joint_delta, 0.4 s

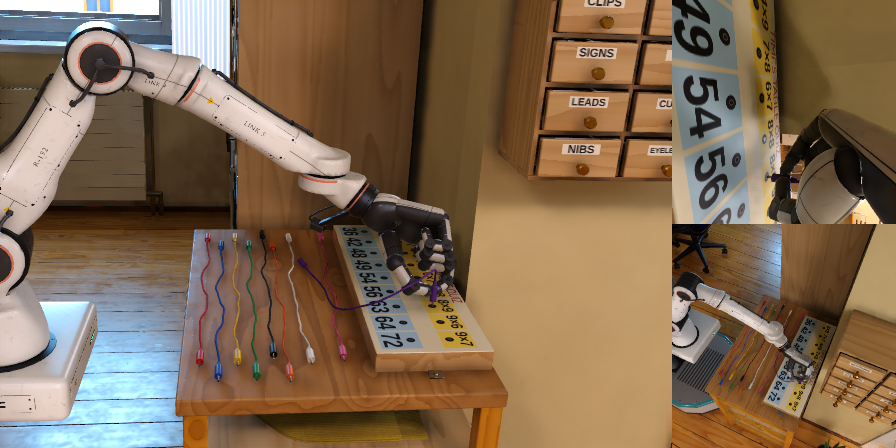R joints -10 24 99 -88 27 30, 793 -5 839, 31 -65 -69, 90 43 0, 0, tips 25 54 154, 26 79 157, 9 64 89, -15 61 79, -32 59 72. Torso joints 332. Base. Camera 454 -1249 1438, 12 93 -35, 99 -11 5

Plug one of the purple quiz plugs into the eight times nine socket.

R501504501491499510500t503513493i502487493m500500500r500500499l501501501
